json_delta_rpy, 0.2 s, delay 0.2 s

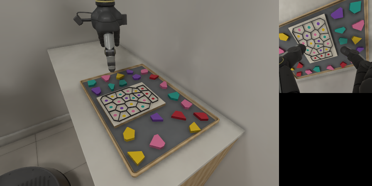R 652 68 201, 0 0 -100, 28 96 0, 88, tips 0 -62 176, 30 125 157, 0 49 178, -30 125 157. Camera 509 -448 444, 37 70 -62, 89 -45 2

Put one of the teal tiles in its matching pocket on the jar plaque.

{"arm": {"position": {"x": 10.9, "y": 13.2, "z": -19.3}, "rotation": {"roll": 0.5, "pitch": 0.0, "yaw": -3.0}, "grip": 0.38, "thumb": {"thumb_x": 0.0, "thumb_y": 5.0, "thumb_z": 0.2}, "middle": {"middle_x": 0.0, "middle_y": -6.9, "middle_z": 0.0}}}
